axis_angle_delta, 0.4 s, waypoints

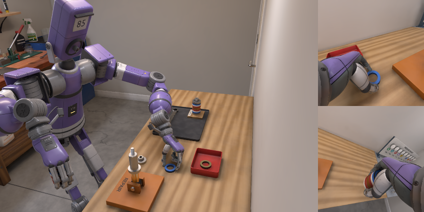R 526 -352 246, 1 -3 -100, 99 -16 1, 41, tips 15 18 124, 22 73 125, 4 75 125, -12 68 122. L 592 97 15, 8 -45 -89, -99 -16 0, 29, tips 16 -15 124, 15 -74 125, 7 -44 73, -10 -40 65. Base. Camera 1135 -622 775, -57 69 -45, 78 62 -4

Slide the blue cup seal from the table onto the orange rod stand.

right position: 0.1 0.0 0.0; gripper: 2.6; thumb: 0.1 2.0 -0.4; index: -0.1 -1.1 -0.2; middle: 0.1 -0.8 -0.2; ring: 0.0 0.0 0.0
left position: 0.0 -0.4 3.5; rotation: 0.90 -0.21 0.38 0.9; gripper: 1.4; thumb: 0.0 -1.3 -0.1; index: 0.1 1.2 -0.2; middle: 0.0 0.0 -0.4; ring: 0.0 0.0 -0.4
base: 0.0 0.0 0.0
